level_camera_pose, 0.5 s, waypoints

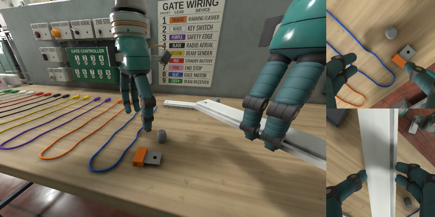R 154 89 138, 1 100 0, -86 1 -50, 42, tips 0 -28 145, 12 31 146, -12 31 146. L -55 117 233, 1 100 -1, 50 -1 -87, 78, tips 0 48 145, 12 -47 147, -12 -47 147. Base. Head 0 24. Camera 1055, 0 41 91, 100 0 0
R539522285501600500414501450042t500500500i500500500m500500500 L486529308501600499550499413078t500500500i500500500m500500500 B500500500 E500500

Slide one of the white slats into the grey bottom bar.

R539522284501600500414501450028t500526491i500478494m500477493 L487529308500600499550499414078 B478432338 E499500
